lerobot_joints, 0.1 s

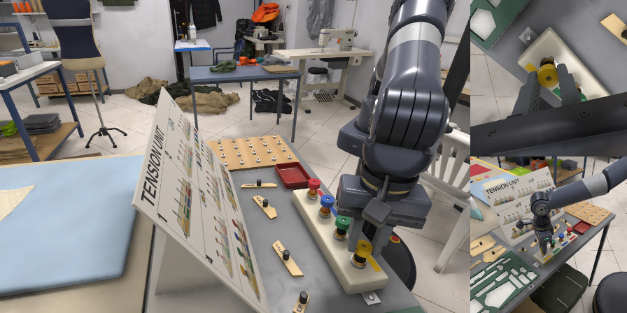R joints -13 61 44 0 75 -12, 663 143 75, -1 0 -100, 42 -91 0, 25. Torso joints 520. Base. Camera 1023 185 419, -64 -58 -50, -66 75 -2
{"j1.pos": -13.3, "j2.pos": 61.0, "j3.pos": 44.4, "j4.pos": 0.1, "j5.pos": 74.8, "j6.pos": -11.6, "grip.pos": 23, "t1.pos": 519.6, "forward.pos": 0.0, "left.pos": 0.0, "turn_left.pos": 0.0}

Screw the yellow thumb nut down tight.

{"j1.pos": -13.2, "j2.pos": 61.1, "j3.pos": 44.2, "j4.pos": 0.2, "j5.pos": 75.0, "j6.pos": -6.2, "grip.pos": 17, "t1.pos": 519.6, "forward.pos": 0.1, "left.pos": 0.1, "turn_left.pos": 0.0}
